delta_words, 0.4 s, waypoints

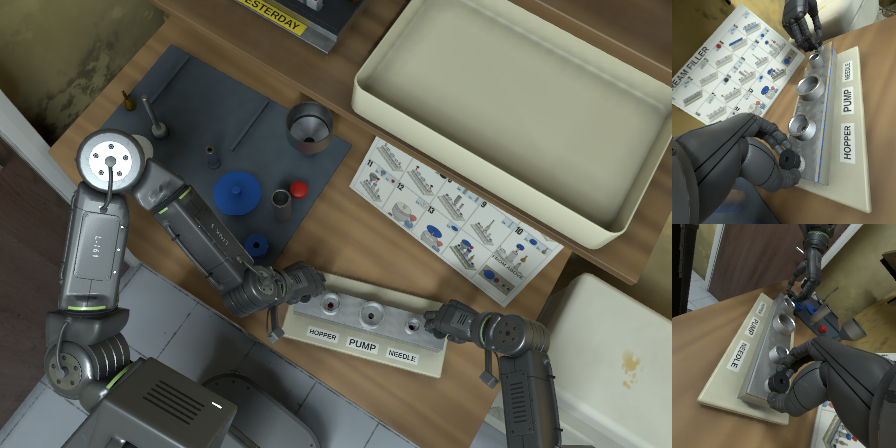R 259 1157 195, 0 100 -1, -86 0 51, 25, tips 13 21 104, 20 59 105, 5 59 105, -9 34 55, -18 33 49. L -5 1158 264, -1 100 -1, -87 -1 -49, 25, tips 13 -21 104, 20 -59 105, 5 -59 105, -8 -34 55, -18 -33 50. Base. Camera 1251, 5 94 33, 100 -5 0

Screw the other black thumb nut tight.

R up 1 away 1 ccw 16 tipleft 1 close 21t501517495i499489497m500489497r500500496l500500496 L right 1 ccw 16 close 4t500502500i500506500m500506500r500501499l500500500 B500500500
